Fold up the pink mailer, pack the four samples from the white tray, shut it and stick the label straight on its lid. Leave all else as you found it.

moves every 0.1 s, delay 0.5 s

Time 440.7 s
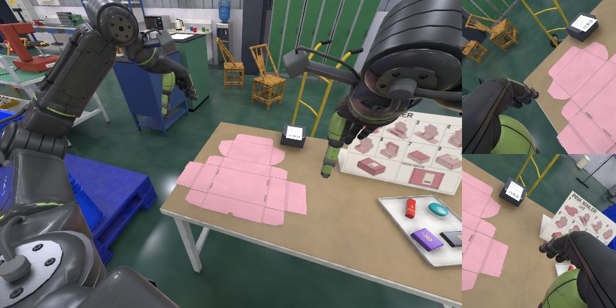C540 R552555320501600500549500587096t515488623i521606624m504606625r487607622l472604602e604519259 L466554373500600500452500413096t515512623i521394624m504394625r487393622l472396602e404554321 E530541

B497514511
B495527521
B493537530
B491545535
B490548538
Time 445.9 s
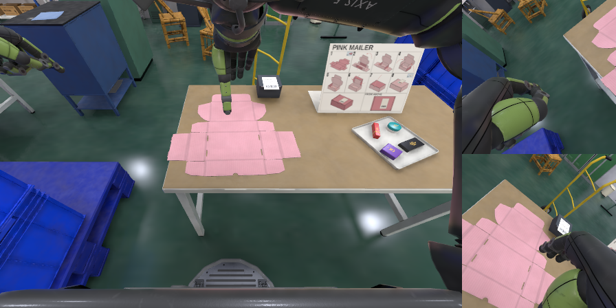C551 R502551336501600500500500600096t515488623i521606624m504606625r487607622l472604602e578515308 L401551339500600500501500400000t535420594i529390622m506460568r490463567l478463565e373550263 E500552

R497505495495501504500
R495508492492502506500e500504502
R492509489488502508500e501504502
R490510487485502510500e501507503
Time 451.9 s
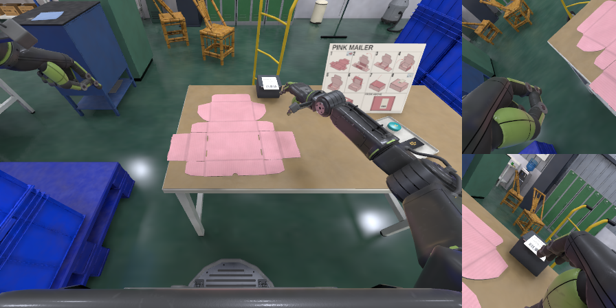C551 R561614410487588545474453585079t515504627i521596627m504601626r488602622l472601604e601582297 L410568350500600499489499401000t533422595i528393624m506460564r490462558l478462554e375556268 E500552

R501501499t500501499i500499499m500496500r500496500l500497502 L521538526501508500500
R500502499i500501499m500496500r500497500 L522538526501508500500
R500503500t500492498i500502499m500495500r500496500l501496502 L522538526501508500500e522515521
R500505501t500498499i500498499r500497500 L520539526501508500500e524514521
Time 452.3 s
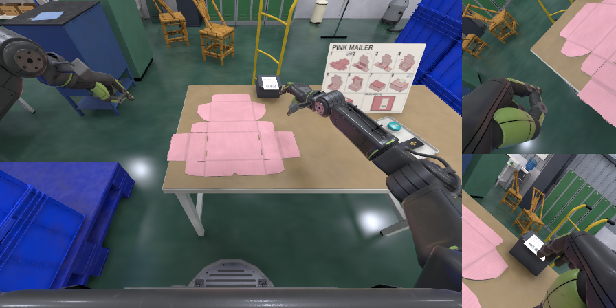C551 R561614410487588545475453585081t515501625i521596626m504598626r488597622l472597606e601582297 L420588364500600499474499403000t533422595i528393624m506460564r490462558l478462554e382566278 E500552

R500508502t500502500m500496500r500497500l500497501 L517539525501507500500e526515520
R499518505i500496500r500498500 L513542522501505500500e526516516
R499528507t500510500i500496500m500497499 L508544519501503500500e525515513
R499529507t501516499i500493500m500496499 L503540515
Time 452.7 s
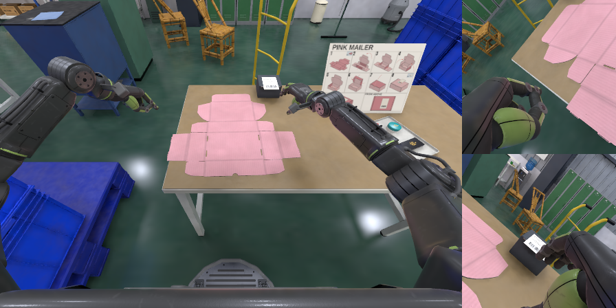C551 R561615410487588545475453585072t515506625i521593626m504594626r488593622l472594607e601582297 L428603374500600499464499407000t533422595i528393624m506460564r490462558l478462554e388572285 E500552

R500523506t500499500i500499500m500501500 L500530510
R500512503m500502500 L499515504
Ri500503500 L500503500
hold
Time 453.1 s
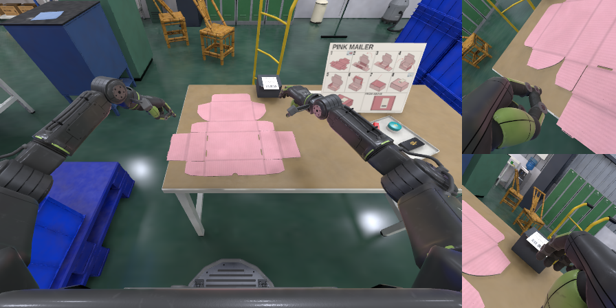C551 R561622412486588545474453585069t515505624i521589625m504588626r488589622l472590609e596584299 L436624386500600499454499411000t533422595i528393624m506460564r490462558l478462554e401580294 E500552

hold
hold
hold
L500498499
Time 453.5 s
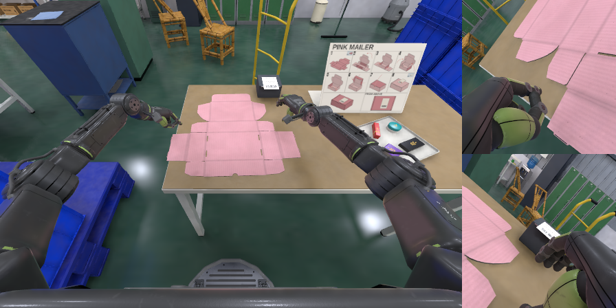C551 R561631414486588545474453585063t515509625i521587625m504588625r488589622l472590609e592584300 L437635389500600499453499412000t533422595i528393624m506460564r490462558l478462554e406583296 E500552

R499498497 L500497498
hold
hold
hold
R499505498 L500505499
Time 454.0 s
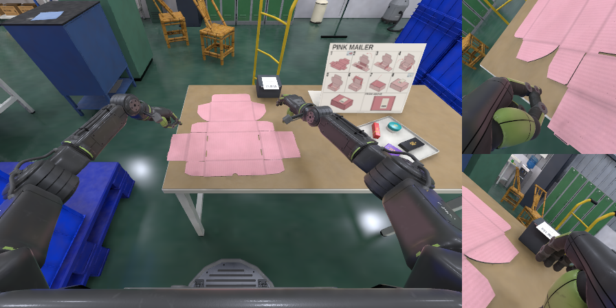C551 R561630414487588545474453585067t515506625i521588625m504588625r488589622l472590609e592584301 L437635390500600500453499412000t533422595i528393624m506460564r490462558l478462554e406583296 E500552

R499511498 L500511499
R499516498 L499517499
R499519498 L499519499
R499518498 L500517499
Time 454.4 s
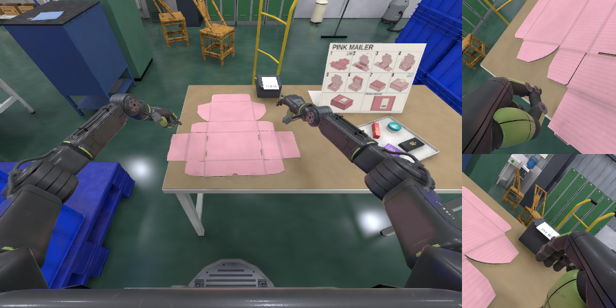C551 R561630414487588545474453585067t515506625i521588625m504588625r488589622l472590609e592585300 L436635390500600500453500412000t533422595i528393624m506460564r490462558l478462554e405583296 E500552

R498513497 L500513499
R499510496t500498500 L500507499
R499509497 Li501497498
Rt500495500 L501502500500500500500i501497498
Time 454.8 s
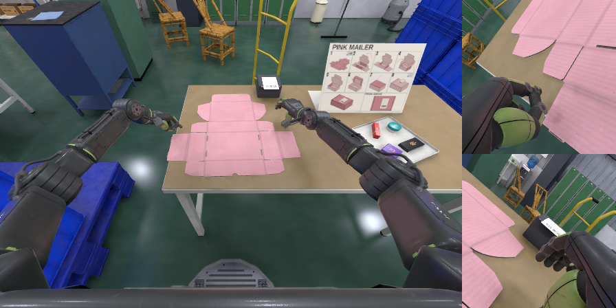C551 R561636414486588545474453585067t515506625i521588625m504588625r488589622l472590609e590586301 L436641390500600500453499412000t533422595i528393624m506460564r490462558l478462554e407584296 E500552

Rt500494500 Li501497498
Rt499494500 Li501497497
Rt499493500
R499506496 L501499500i501497496
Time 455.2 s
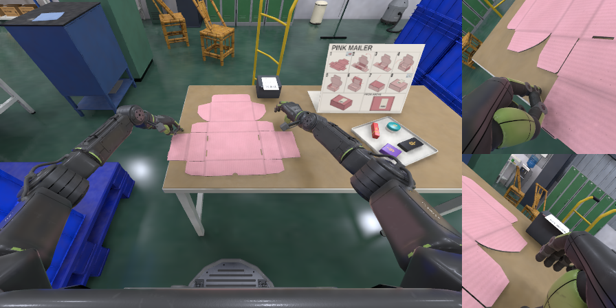C551 R561639416486588545475453585064t515510624i521588625m504588625r488589622l472590609e586588303 L436645391500600500453500412000t533422595i528392623m506460564r490462558l478462554e409587297 E500552

R499504496t499493500 L501497500i500498496
Rt499492500 Li500500498
Rt500492500 Li499502502
Li500501502
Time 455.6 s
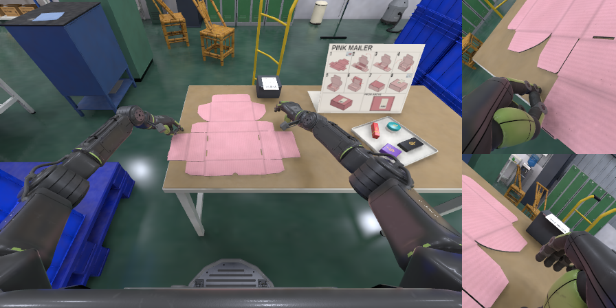C551 R561639416487589544475454585065t515508624i521588625m504588625r488589622l472590609e586587304 L436646391501600501453501412000t533422595i529391623m506460564r490462558l478462554e409587297 E500552

Li500503502
Rt500492499 Li500500501 B499500500
B491500500
Rt500491499 B479500499
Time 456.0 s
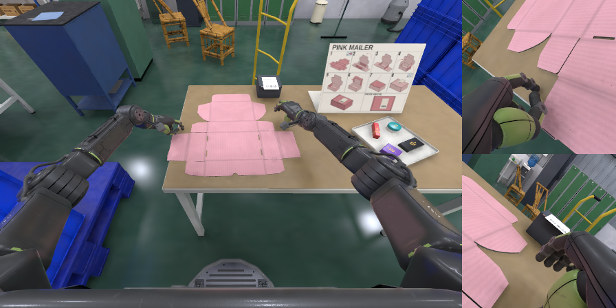C551 R560639415486589544475454585066t515507624i521588625m504588625r488589622l472590609e587587303 L436645390500600500453500412000t533422595i529390619m506460564r490462558l478462554e409587296 E500552

B472500499
Rt501485500 B476500499
Rt501485500
Rt501488499
